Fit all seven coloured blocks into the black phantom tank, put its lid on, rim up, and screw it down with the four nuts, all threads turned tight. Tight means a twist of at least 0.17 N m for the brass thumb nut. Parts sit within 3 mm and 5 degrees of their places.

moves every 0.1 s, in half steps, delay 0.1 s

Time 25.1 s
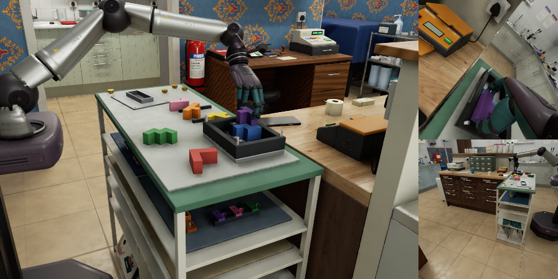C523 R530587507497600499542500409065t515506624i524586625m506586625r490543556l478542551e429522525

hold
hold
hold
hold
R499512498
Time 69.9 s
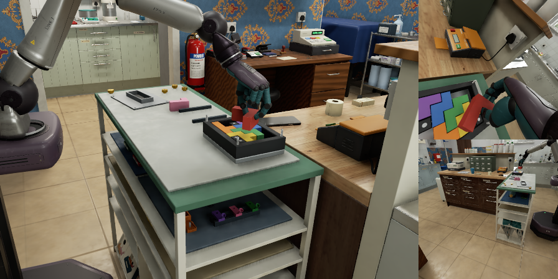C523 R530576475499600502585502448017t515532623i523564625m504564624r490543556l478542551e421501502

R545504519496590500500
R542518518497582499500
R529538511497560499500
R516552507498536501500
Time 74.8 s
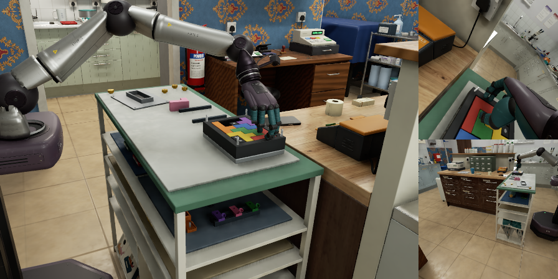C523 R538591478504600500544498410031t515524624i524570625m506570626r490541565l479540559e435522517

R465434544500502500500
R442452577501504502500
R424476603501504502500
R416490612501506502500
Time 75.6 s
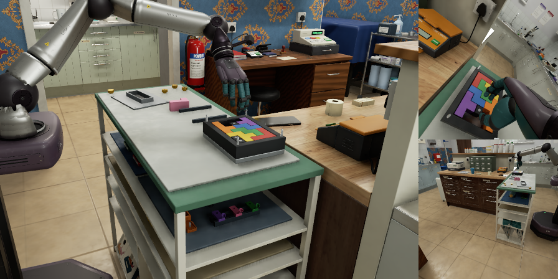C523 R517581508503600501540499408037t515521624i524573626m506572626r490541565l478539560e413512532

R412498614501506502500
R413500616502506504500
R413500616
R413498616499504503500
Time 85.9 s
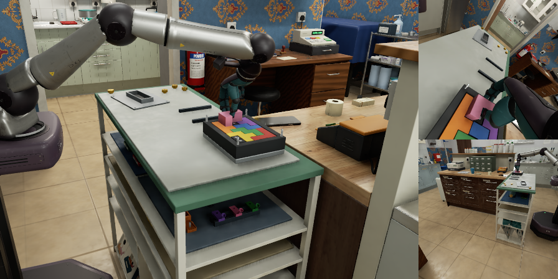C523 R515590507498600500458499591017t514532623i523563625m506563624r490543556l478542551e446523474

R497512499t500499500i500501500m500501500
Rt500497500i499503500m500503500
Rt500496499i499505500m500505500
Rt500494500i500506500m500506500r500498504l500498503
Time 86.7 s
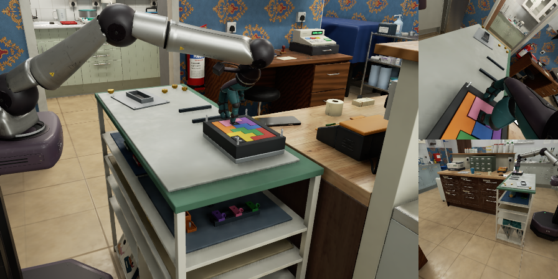C523 R515591507498600501458499591031t515524624i524569626m506570625r490541562l478540556e446523474

Rr500500502l501499503
Rr500500502
Rr500500502
Rr500500502l500500501
R497494499
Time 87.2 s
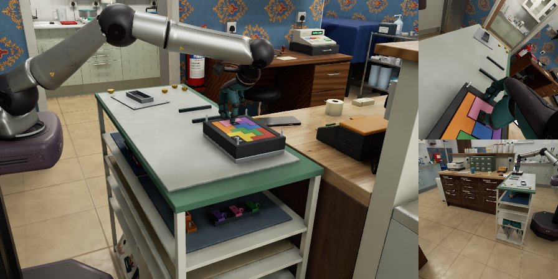C523 R515591507498600501458499591030t515524624i524569626m506570625r490541565l479539559e446523474

R493466504r500499501
R485436515499506498500t500494501i500506500m500506500
R456434545499518498500t500482501i500518500m500518500
R427454574499532498500
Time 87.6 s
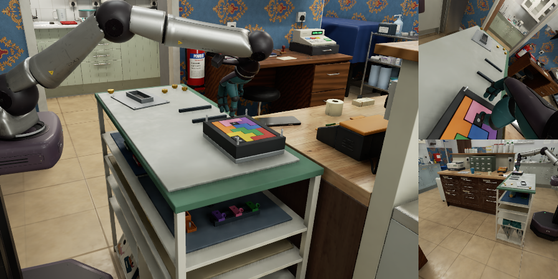C523 R513584510499600500462499592044t515518625i524576626m506577626r490540566l479539559e442517474

R403478597500542500500i500512499
R394492606500546500500t500495499
R390498608500546500500
R391498610500546500500
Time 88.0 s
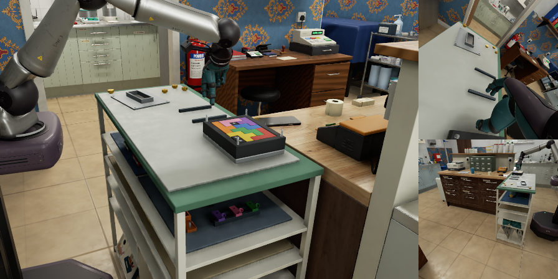C523 R496581528499600500487500599067t515506624i524588625m506587625r490540566l479539559e424499478

R390498608500548500500
R390498608499548498500
R390500608499548498500
R390498608501546497500
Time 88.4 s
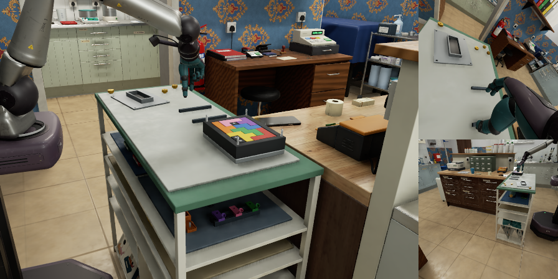C523 R477581548499600499516501599068t515505624i524588625m506588625r490540566l479539559e407489484

R390498608502546499500
R392498607502546499500
R400498601502544499500
R406498595502542499500
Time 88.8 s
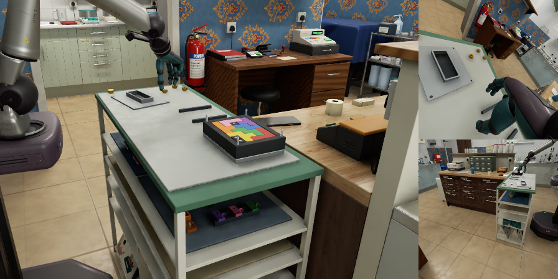C523 R459581567499600500543501590068t515505624i524588625m506588625r490540566l479539559e393484490

R413498587502538499500
R415496583502536499500
R419496581500536500500
R417500582500536500500
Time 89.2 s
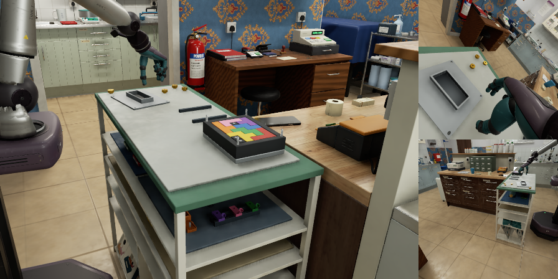C523 R444581582500600500562500579068t515505624i524588625m506588625r490540566l479539559e384484498

R416504585500538500500e437512569
R425520575501532497500
R444540556501524497500
R466560530502514499500
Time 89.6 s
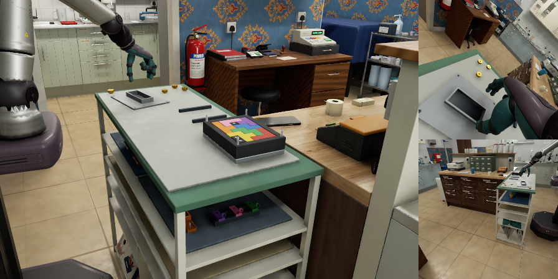C523 R431586596500600500577500564068t515505624i524588625m506588625r490540566l479539559e374486510

R485568510
R494558501
R497534499500500500500
hold
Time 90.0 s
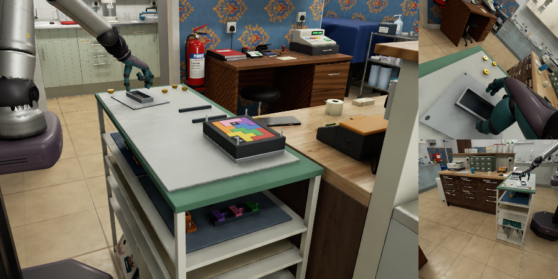C523 R430595597500600500578500563068t515505624i524588625m506588625r490540566l479539559e373489517

hold
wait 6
R500498496
hold
hold
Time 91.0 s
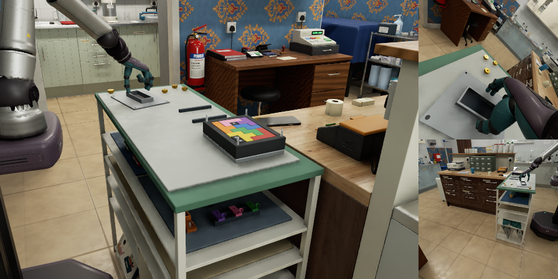C523 R430595597500600500578500563068t515505624i524588625m506588625r490540566l479539559e373490518

hold
hold
R504512498
R506526499500502500500
R505536497
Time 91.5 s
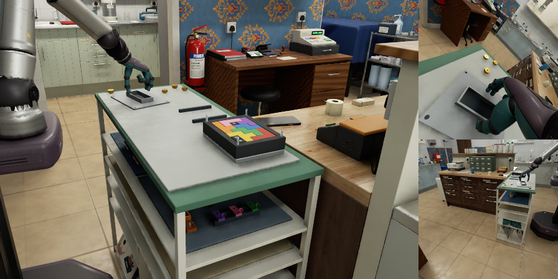C523 R430597597500600500578500563068t515505624i524588625m506588625r490540566l479539559e373490519

R502536499
R499524498502500499500
hold
hold
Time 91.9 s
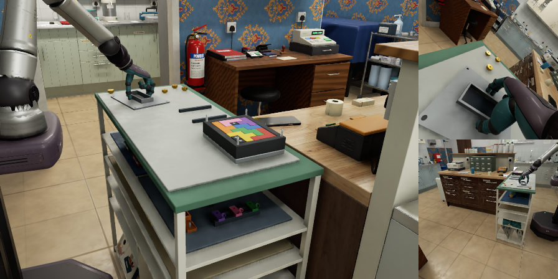C523 R431602597500600500578500562068t515505624i524588625m506588625r490540566l479539559e372492523

Rt500507500i500493500m500494500
Rt500513500i500487500m500488500
Rt500513500i500488500m500488500
Rt501511499i499495500m500495499r500500499
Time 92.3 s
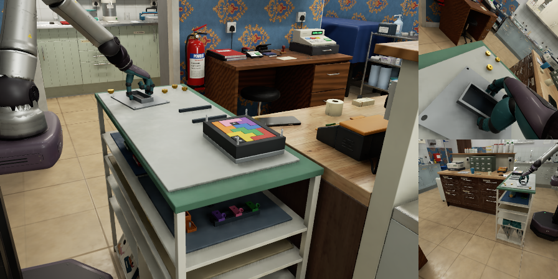C523 R431602597500600500578499562051t515514624i524579625m506579626r490540566l479539559e372492523

Rt502527494i498488498m500489496r500500497l500501498
Rt504544486i498479496m499481493l501500497
Rt504545484i498477495m499479493r500500497l501501497
Rt505547482i498474494m499476492r500500497l501501497
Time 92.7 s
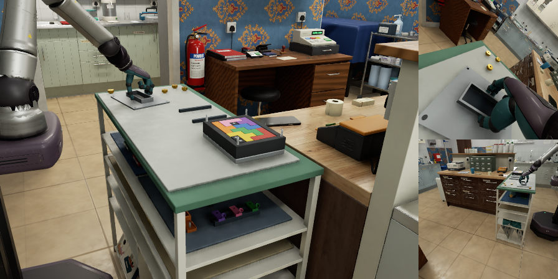C523 R430602597500600500578500562048t515516624i523579625m506579625r490540563l479539557e372492523

R501498497r500500497
Rt505545483i498475494r500500497l500500498
Rt504540486i498477495m500479494r500500497l500500498
Rt503535490i499481497m500482496l500500498
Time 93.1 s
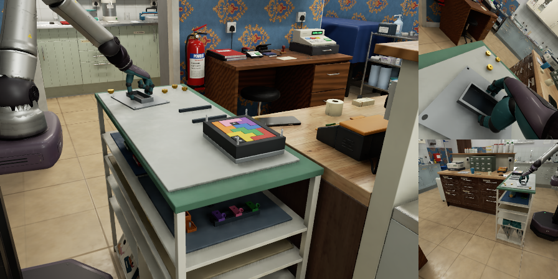C523 R430602597500600500578500562048t515516624i523579625m506579625r490540559l479540554e373492523

R501492497t502528493i499485498m500486497r500501498l500501498
R499462498t501524495i499487498m500488497r500501498
R499426498t501521496i499488498m500489497l500501499
R502394495t501520496r499501499l500501499
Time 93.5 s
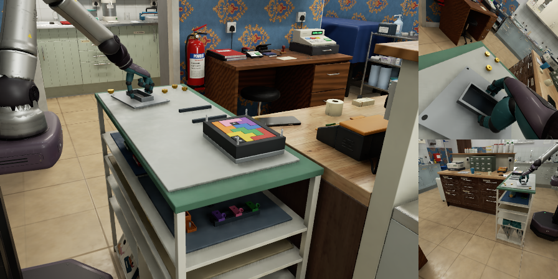C523 R431597597500600500578499562049t515515624i524579625m506579625r490541557l479541552e373490519

R509384484t502525495i499486498m500487497
R535402456500502500500t503534491i498482497m499483496r500502499
R563428427500504500500t504543485i498478495m499479493
R585460401500506500500t504546484i498477495m499478493
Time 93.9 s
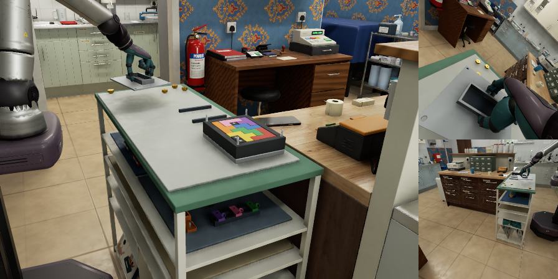C523 R436580591501600500579499562048t515515624i524578625m506578625r490542556l478542551e375485506

R596482388500508500500t504545484
R602494382500508500500t504543485m500479493
R604496381500508500500t504539488i498480496m500481494
R604496381t503533491i498483497m499484496
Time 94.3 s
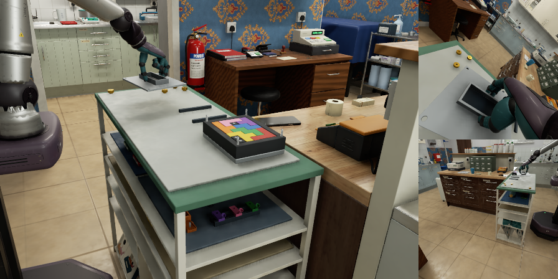C523 R453578571500600500582500558048t515516624i524578625m507578625r490543556l478542551e379483497

R601496381500506500500t502528494i499486498m499487497
R603498380500508500500t502524495i499488498m499489497
R603498380499508498500t502521496i499489499m500490498
R604498381499508498500t502520497i499490499
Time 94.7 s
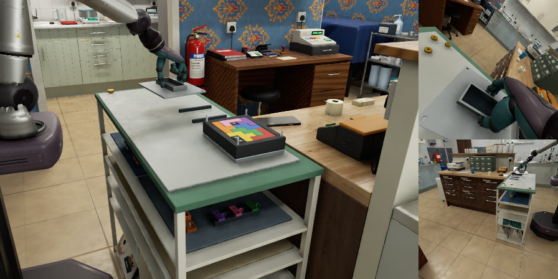C523 R472578551500600500584500554049t515515624i524578625m506579626r490543556l478542551e384483493

R603496380499506498500t502525495i499487498m500488497
R603496380500506500500t503535490i499482496m499483495
R603496380500506500500t503540488i498480496m499481494
R603498380500508500500t504542486i498479495m499480493
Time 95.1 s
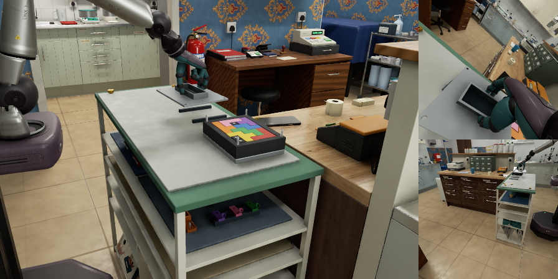C523 R490578530500600500586500551048t515515624i524578625m506578625r490543556l478542551e393485491

R603498380499508498500m500480494
R603498380501508497500t504540487m500481494
R601496381502506499500t503537489i498481496m500482495
R601496381500506500500t503533491i498484497m499485496
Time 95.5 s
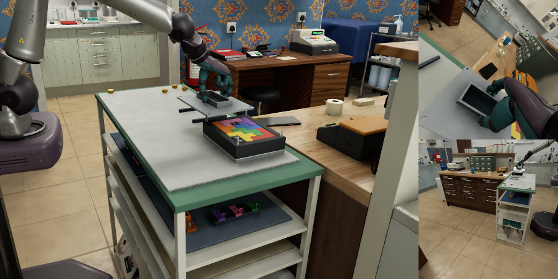C523 R508578509500600500588500547048t515516625i524578625m507578625r490543556l478542551e406489487

R598500387500506500500t502528493i499486498m499487497e579538477
R578514409499506498500t502525495i499488498m499489497
R554528436t502523495
R526526465t502522496i499489499m500490498
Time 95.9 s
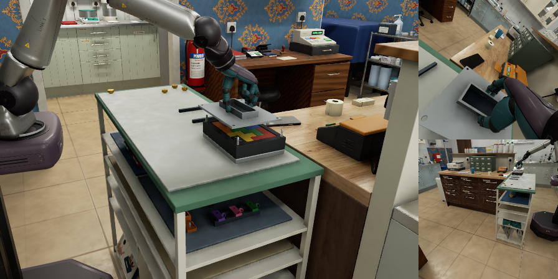C523 R523581492500600500590500544049t515515624i524578625m506579625r490543556l478542551e418495483

Rt502523495i499488498m500489497
R500502496500502500500t502532492i499484497m500485496
Rt503537489i499481496m500482495
Rt504541487i498478496m500480494
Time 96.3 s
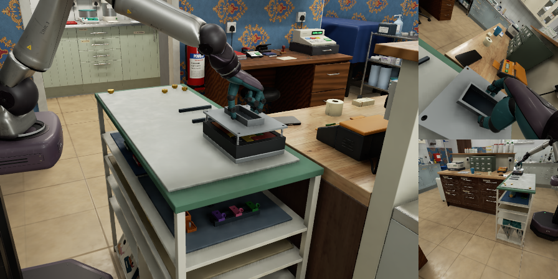C523 R525583490500600500590500543048t515516624i524578625m506579625r490543556l478542551e420496482

Ri498479495
Rt504540487
Rt503537489i498481496m499482495
Rt503534491i498483497m499484496
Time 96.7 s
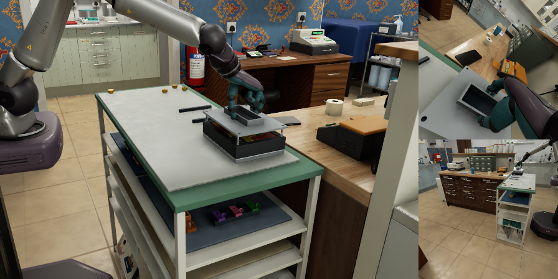C523 R525583490500600500590500543048t515516624i524578625m507578625r490543556l478542551e420496482

Rt503530492i498485497m499486496
Rt502527494i499487498m499487497
Rt502525495m499488497
Rt502524495i499487498
Ri499488498m500489497
Rt502527494i499487498m500488497
Rt503534491i499483497m500484496
R498496501t503538489i498480496m500482495
Rt503539488m499481494
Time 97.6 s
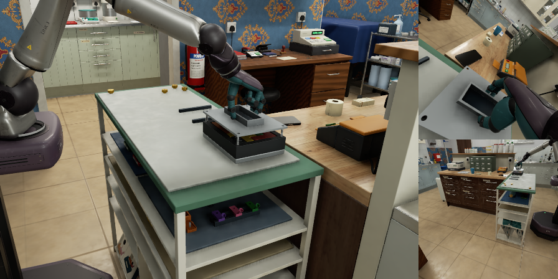C523 R525583491500600500590500543048t515516624i524578625m506579626r490543556l478542551e420496482

Rt503538489
R497498499t504537489i498481496m499482495
Rt503536490m500483495
Rt503533491i499483497m500484496
R498498501t503531492i499484497m500485496
R497502504502500499500t503530492i499485497m500486496
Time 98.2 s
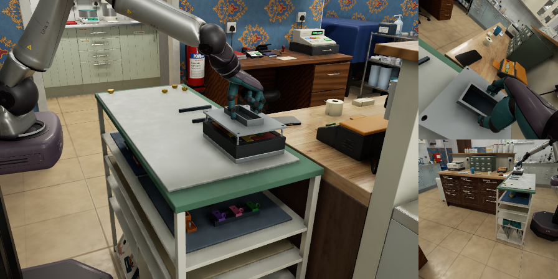C523 R524583491500600500590500543048t515515624i524578625m506578625r490543556l478542551e420496482

R497506504t502529493
R496508502t502528493
R498508501t502529493
R498508501
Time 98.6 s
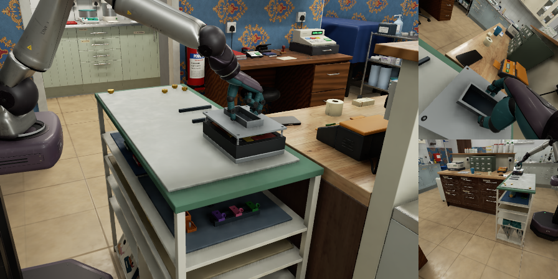C523 R524584491500600501590499543048t515515624i524578625m506578625r490543556l478542551e420496482

R497508499t503530492
hold
hold
Rt503533491i498483497m499485496
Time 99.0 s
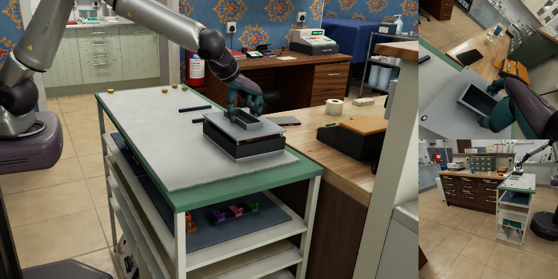C523 R524586491500600501590499543048t515515624i524578625m506578625r490543556l478542551e421497482

Rm499484496
hold
R499506498i499483497
R499520498497500499500
R497528499t501517497i499491499m500492498
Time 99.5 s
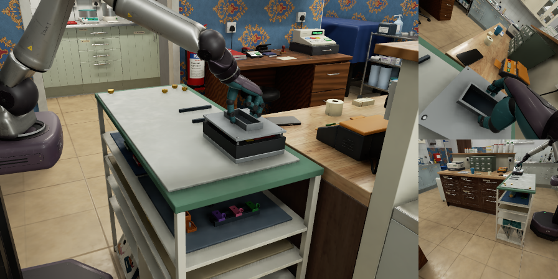C523 R524587491501600500590499543048t515515624i524578625m506578625r490543556l478542551e421497481

Rt499500500i499500500m500499500
Rt500498500i500502500m500502500
R497500499t500496500i500504500m500504500
Rt500493500i500507500m500507500r500499502l500499501
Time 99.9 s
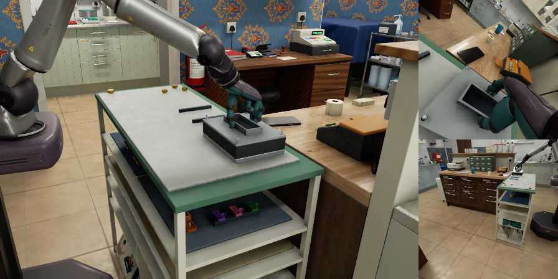C523 R524590491501600499590500543054t515512624i524581625m506581626r490543556l478542551e422497481

Rt500494500r500497503l501497503
Rt500498500i500501500m500502500r500498506l500498505
Rt500501500m500499500r500499504l500499503
Rr500500503l500500502
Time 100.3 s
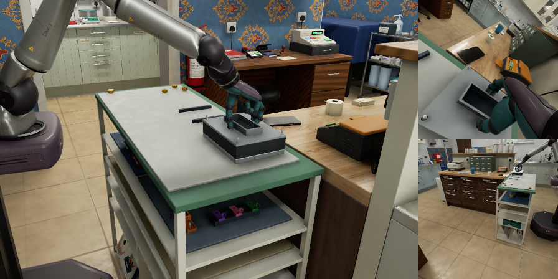C523 R524590491501600499590500543062t515508624i523585625m506585626r490540561l478539555e422497481

Rr500500502l501500502
Rt500501500
Rr500500502
Rr500500502l500500502
hold
R496482505r500500502l500500502
R493450513500498500500
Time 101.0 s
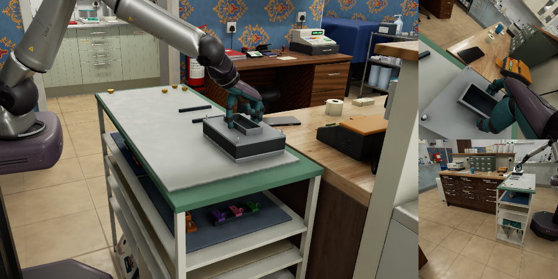C523 R524589491501600499590500543060t515509624i523584625m506584626r490540565l479539559e422497482

R480438543500494500500t500511500i500489500m500489500
R461452583500490500500i500495500m500494499r500500499
R447478620500486500500t500503500i500497500m500496500r499500500
R441492637500484500500t500503500i500496500m500496500
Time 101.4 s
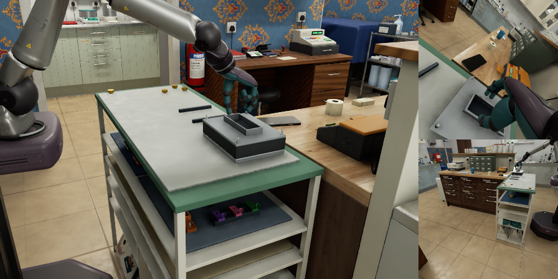C523 R518581507501600499587500549046t515517624i523578626m506578625r490540565l479539559e415493486

R437498642500484500500t501510498i500493499m500494499
R437498642500484500500t503529493i499484497m500486496r500500497l500500498
R437498642500484500500t500505499i500496499m500496499r501500500l501500500
R438498641501484502500t499492502i500503501m500503501r500500501l500500501
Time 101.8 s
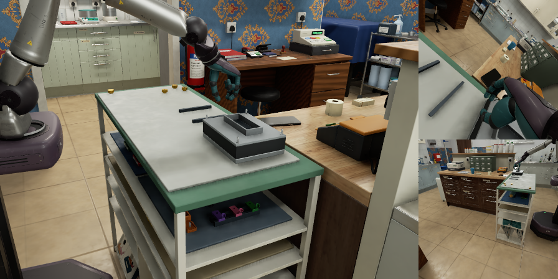C523 R509581529501600499583500556015t517536621i523566624m506567623r490540564l479539558e409491493

R438498641501484502500r500500502l500500501e478500551
R438498641501484502500
R437498642500484500500t500497500
R436498640500484500500
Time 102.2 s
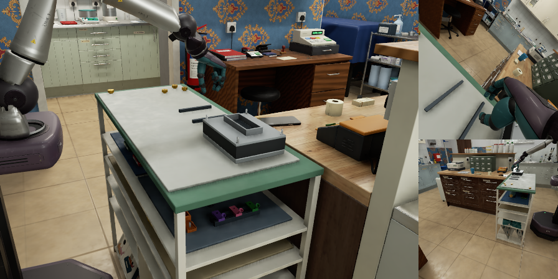C523 R498581554500600499577500564037t515521624i523573625m506573625r490540566l478539560e406491502

R437498639502484499500
R438498641502482499500
R438498641502482499500
R438498641500484500500
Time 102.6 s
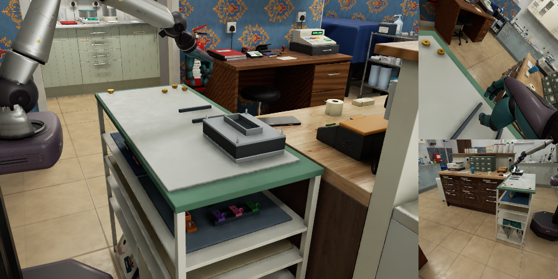C523 R487581580500600500570500572038t515521624i523573625m506573625r490540566l478539560e404494511

R437498639500484500500
R437498639501484502500
R437498639503484501500
R437498639502484499500e490546576
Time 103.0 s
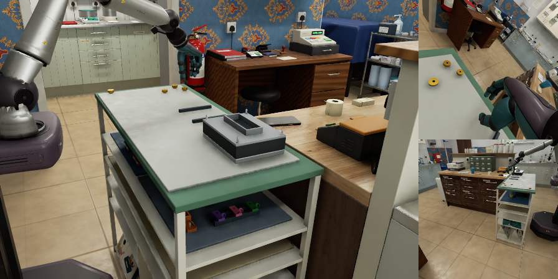C523 R477581605500600499562500578038t515520624i523573625m506573625r490540566l478539560e403499523

R436498640502484499500
R437498642502484499500
R440502636500484500500
R444510627500486500500
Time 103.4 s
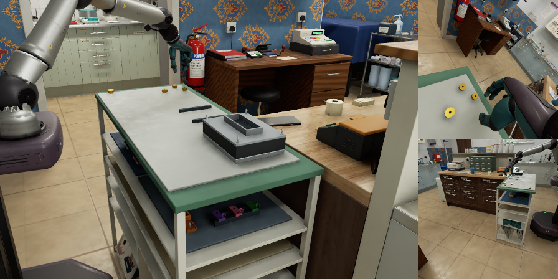C523 R466581630500600499554500584038t515520624i523573625m506573625r490540566l478539560e401509537

R454528598503488501500
R468550563503492501500
R486566528
R494572510
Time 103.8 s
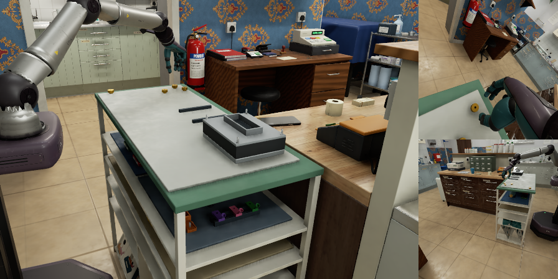C523 R460589644500600500550501587038t515520624i523573625m506573625r490540566l478539560e402519545

R496558502
R497534499
R498512496
hold
